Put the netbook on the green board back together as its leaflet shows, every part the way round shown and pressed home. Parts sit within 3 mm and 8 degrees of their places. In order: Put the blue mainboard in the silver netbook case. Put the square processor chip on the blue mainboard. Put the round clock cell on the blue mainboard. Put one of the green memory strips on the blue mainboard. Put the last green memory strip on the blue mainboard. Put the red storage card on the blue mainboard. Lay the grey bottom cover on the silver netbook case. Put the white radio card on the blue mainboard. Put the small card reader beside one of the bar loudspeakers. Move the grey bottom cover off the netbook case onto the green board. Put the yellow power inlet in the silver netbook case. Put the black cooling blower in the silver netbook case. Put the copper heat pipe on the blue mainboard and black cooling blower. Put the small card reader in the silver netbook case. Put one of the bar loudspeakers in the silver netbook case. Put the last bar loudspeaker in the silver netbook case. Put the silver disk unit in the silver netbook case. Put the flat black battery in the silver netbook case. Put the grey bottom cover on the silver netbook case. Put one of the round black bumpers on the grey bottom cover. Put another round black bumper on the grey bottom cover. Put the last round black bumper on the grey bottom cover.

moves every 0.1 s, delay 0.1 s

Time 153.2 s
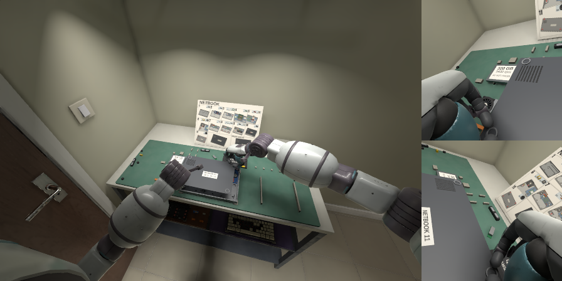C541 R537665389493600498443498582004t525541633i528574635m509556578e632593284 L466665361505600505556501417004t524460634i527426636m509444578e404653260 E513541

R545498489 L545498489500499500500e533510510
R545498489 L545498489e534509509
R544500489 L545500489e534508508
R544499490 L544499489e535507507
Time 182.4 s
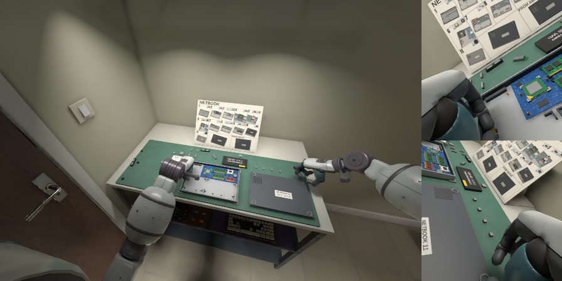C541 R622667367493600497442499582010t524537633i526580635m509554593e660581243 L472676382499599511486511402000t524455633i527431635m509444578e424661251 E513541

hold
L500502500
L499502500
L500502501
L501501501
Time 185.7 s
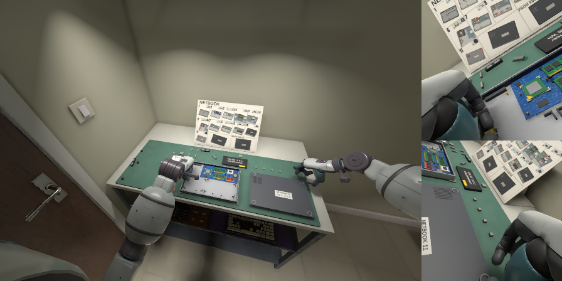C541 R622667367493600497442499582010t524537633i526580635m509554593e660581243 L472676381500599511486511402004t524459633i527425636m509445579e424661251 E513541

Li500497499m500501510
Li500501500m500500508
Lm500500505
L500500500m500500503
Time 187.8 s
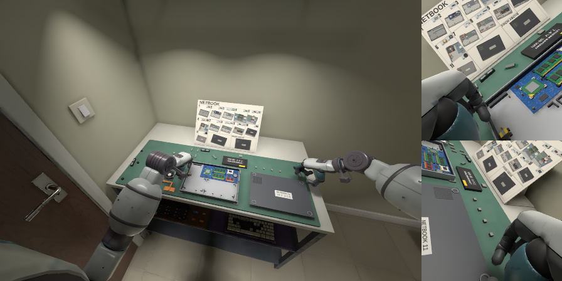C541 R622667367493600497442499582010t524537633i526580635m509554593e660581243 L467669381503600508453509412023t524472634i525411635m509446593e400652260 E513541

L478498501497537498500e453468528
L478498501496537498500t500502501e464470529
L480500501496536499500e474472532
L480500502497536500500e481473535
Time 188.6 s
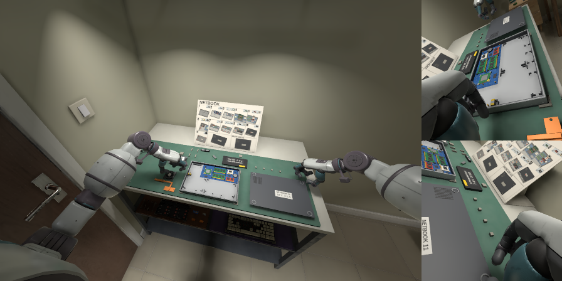C541 R622667367493600497442499582010t524537633i526580635m509554593e660581243 L451669381504600496400504494032t524478636i524406638m509446593e382630286 E513541

L487502500497526502500
L490501500498519502500
L493501500499513501500
L496501500499507501500
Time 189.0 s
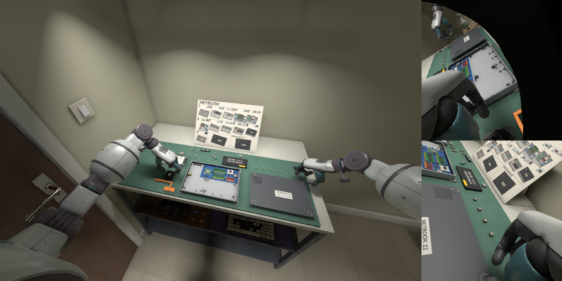C541 R622668367493600497442499582010t524537633i526580635m509554593e660581243 L445670381500600493404502526032t524478636i524406638m509446593e383626294 E513541

hold
hold
hold
hold
Le491490502
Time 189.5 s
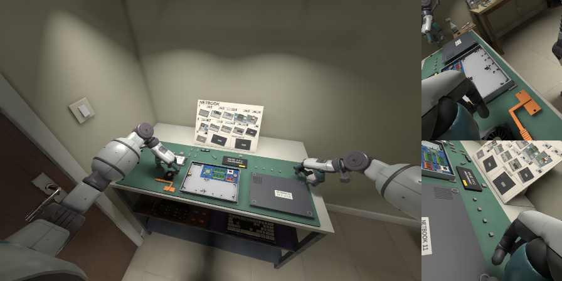C541 R622668367493600497442499582010t524537633i526580635m509554593e660581243 L445670381500600493405502530032t524478636i524406638m509446593e383625295 E513541

Le481480505
Le477474507
Le478474507
Le480473508
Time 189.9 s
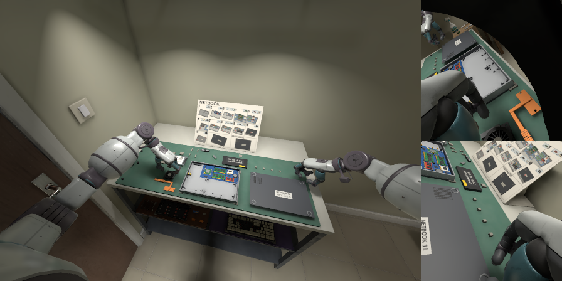C541 R622668366493600497442499582010t524537633i526580635m509554593e660581243 L445670381499600492405501530032t524478636i524406638m509446593e375616298 E513541

Le482472508
Le484473508
Le486476507
hold
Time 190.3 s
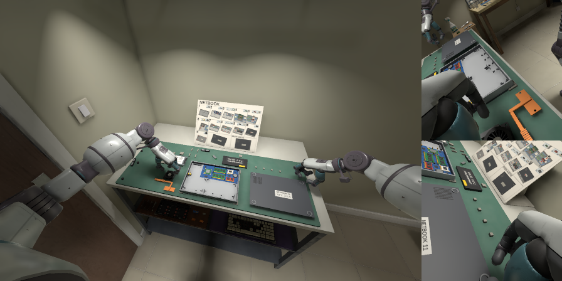C541 R622667367493600497442499582010t524537633i526580635m509554593e660581243 L445670381499600493405501530032t524478636i524406638m509446593e369606301 E513541

hold
hold
hold
hold
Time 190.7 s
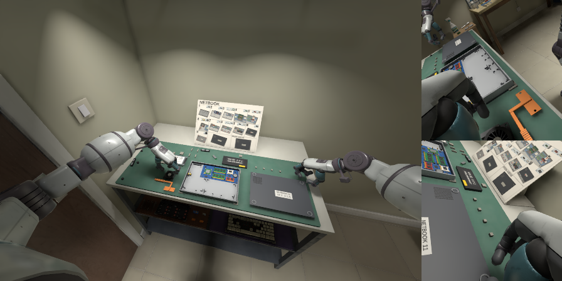C541 R622667367493600497442499582010t524537633i526580635m509554593e660581243 L445670381499600493405502530032t524478636i524406638m509446593e368605301 E513541

L500504500500501500500
L500509500
L500513499500501500500
L500514499500501500500
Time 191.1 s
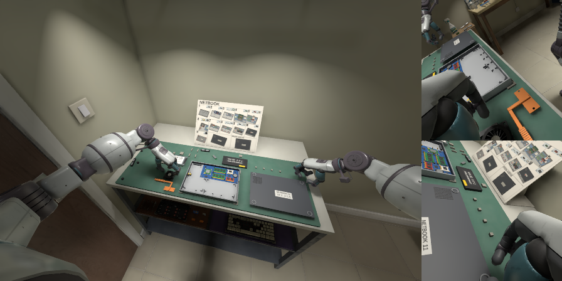C541 R622668367493600497442499582010t524537633i526580635m509554593e660581243 L445673381499600492405502531032t524478636i524406638m509446593e369606301 E513541

L500513499
L500511500
L500508500
L500506500
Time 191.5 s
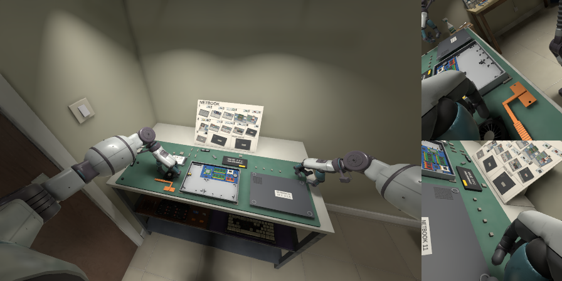C541 R622667367493600497442499582010t524537633i526580635m509554593e660581243 L445677381499600492405502532032t524478636i524406638m509446593e371608301 E513541

hold
hold
L500501500
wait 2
Lt500499499i500504497
Li501505497
Li500500499
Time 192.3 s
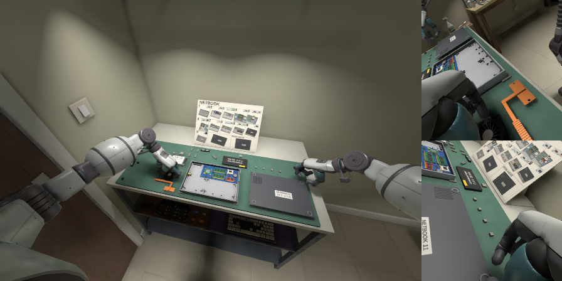C541 R622667367493600497442499582010t524537633i526580635m509554593e660581243 L445678381499600493405502532030t524478635i524407636m509446593e371608301 E513541

Lt500496500i500501501m500500499
Li500502501m500500497
Lt500496499i500503500m500500496
Lm500500496
Lm500500497
hold
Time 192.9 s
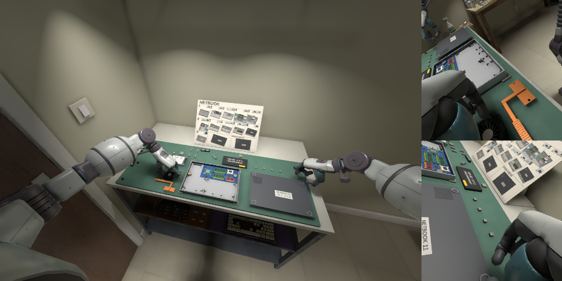C541 R622667367493600497442499582010t524537633i526580635m509554593e660581243 L445678381499600492405502532030t524477635i524408637m509446587e371608301 E513541

hold
L500500500
L500499500
hold
L500498500
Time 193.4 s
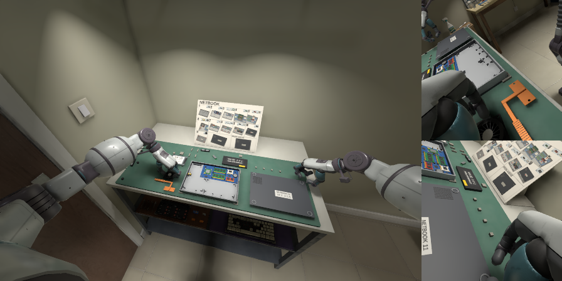C541 R622667367493600497442499582010t524537633i526580635m509554593e660581243 L445678381499600492405502532029t524477635i524408637m509446587e371608301 E513541

L500497500
L500496500
L500494500t501496499i501504499m500500498
L500491500
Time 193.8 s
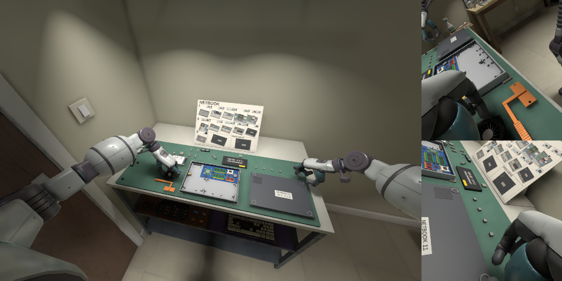C541 R622667367493600497442499582010t524537633i526580635m509554593e660581243 L445676381499600493405502532029t524476635i524408637m509446586e370607301 E513541

L502485501500498500500t501495499i501505499m500499497
L505480501500494500500t500494499e492491499
L510479502500487500500i501506498m500499498e490491496
L515481503499481500500t500493499m500500498
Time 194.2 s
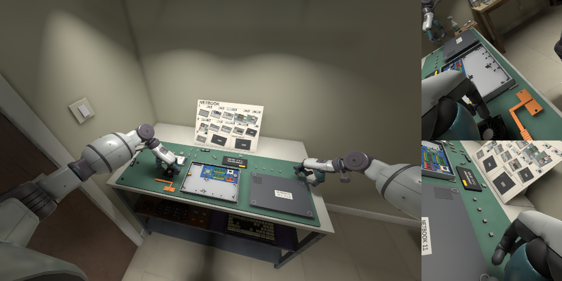C541 R622667367493600497442499582010t524537633i526580635m509554593e660581243 L447669381499600493403501523026t524474635i525410636m509445583e367604300 E513541

L519485504499476499500t500493497i501507496m500500497
L521489505500473499500t501492497i501507498
L499501500500501500500t500503500i500500501m500501511
Lt500502501i500501502
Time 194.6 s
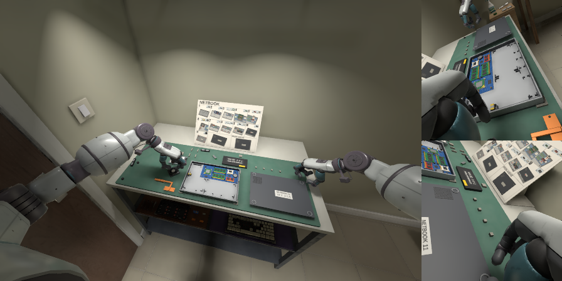C541 R622667367493600497442498582010t524537633i526580635m509554593e660581243 L452665382501600492400501500014t525466632i526418634m509446584e365604299 E513541

Lt499500501i500503502
hold
Lt499495500i500505500
Lt500495500i501505500
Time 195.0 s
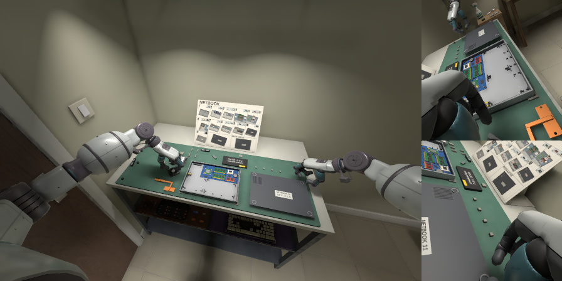C541 R622667367493600497442499582010t524537633i526580635m509554593e660581243 L450666382501600492400501508012t524466633i526421636m509446593e366604299 E513541

Li500505500
L500500500i500505500
Lt500498500i500505500
Lt500498500i501505500
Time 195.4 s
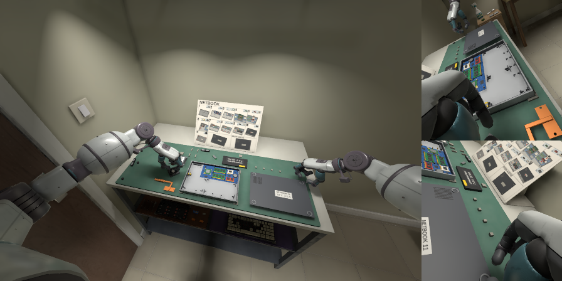C541 R622668367493600497442499582010t524537633i526580635m509554593e660581243 L450666382500600492400501508004t524462633i527427636m509446593e366604299 E513541

Lt500496500i501505500
Lt500495500i501505500
Lt500495500i500504500
Lt500495500i500503500
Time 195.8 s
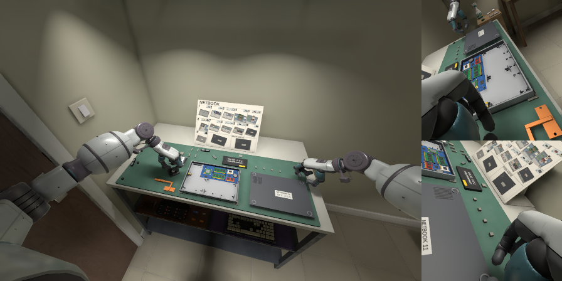C541 R622667367493600497442499582010t524537633i526580635m509554593e660581243 L450666382500600492400501508000t524457634i528434636m509446593e366604299 E513541

L500500500500502500500t500501500i499493500
L500500501500506500500t500505500i499489500
L500499502500510500500t500509500i498487500
L499499504500516500500t500510500i498488500
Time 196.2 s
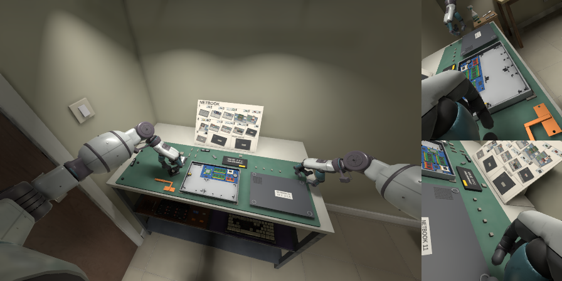C541 R622667367493600497442499582010t524537633i526580635m509554593e660581243 L450666382500600492401501515005t524460633i526424636m509446593e368604301 E513541

L499499505500522500500t500511500i499489500
L498501506500528500500t500511500i499489499
L498504506500532500500t500510502i499490502
L498505507500534500500t500508503
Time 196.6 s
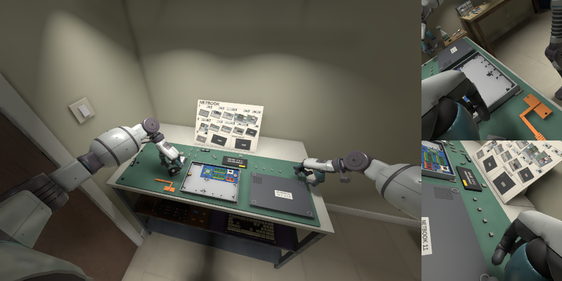C541 R622668367493600497442499582010t524537633i526580635m509554593e660581243 L449666384498600493413502550025t524474634i525409636m509446593e376605310 E513541

L499507506500532501500
L499506506500528501500i499499501
L499506504500523501500
L499505504500517501500
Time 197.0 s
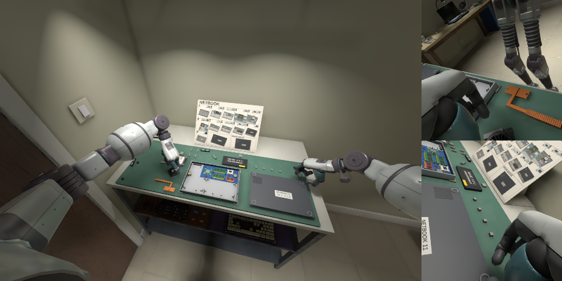C541 R622668367493600497442499582010t524537633i526580635m509554593e660581243 L449669387497600495440502580032t524478636i524406638m509446593e386605318 E513541

L499504502500511502500
L499501501500505501500
hold
hold
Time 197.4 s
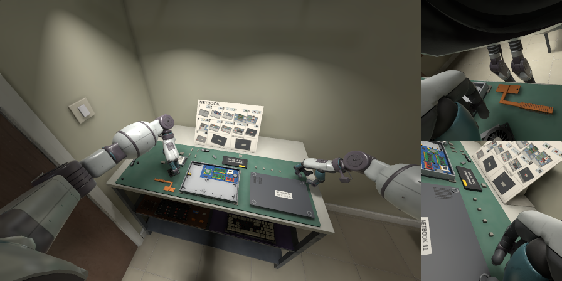C541 R622668367493600497442499582010t524537633i526580635m509554593e660581243 L448670387495600495448502585032t524478636i524406638m509446593e389604320 E513541

hold
L500504500500501501500
L500509500
L501514500e504501502
L500515501500501500500
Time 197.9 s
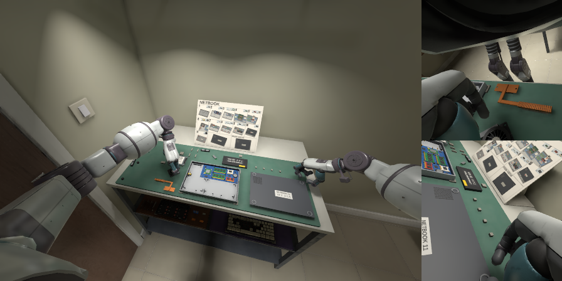C541 R622668367493600497442499582010t524537633i526580635m509554593e660581243 L448672387495600495449502586032t524478636i524406638m509446593e390605320 E513541

L500513501
L500511500500501500500
L500508499
L500505500
